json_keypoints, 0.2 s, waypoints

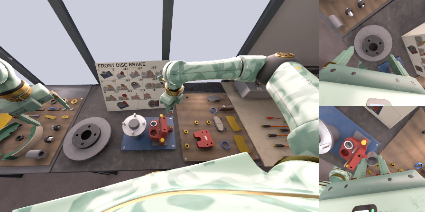R 408 -134 156, 0 0 -100, 63 -78 0, 32. L 431 367 224, -1 0 -100, 57 -82 0, 100. Base. Head -12 54. Camera 119 -15 595, 57 -12 -81, -21 -98 0
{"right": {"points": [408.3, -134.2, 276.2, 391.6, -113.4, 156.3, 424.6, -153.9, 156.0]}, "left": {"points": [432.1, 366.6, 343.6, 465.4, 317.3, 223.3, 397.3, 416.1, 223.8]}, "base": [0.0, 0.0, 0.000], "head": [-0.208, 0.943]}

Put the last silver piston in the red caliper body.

{"right": {"points": [376.1, -84.4, 297.7, 368.9, -75.8, 177.8, 381.6, -91.3, 177.7]}, "left": {"points": [432.0, 366.9, 343.6, 465.3, 317.5, 223.3, 397.3, 416.4, 223.8]}, "base": [-0.1, -0.1, 0.000]}
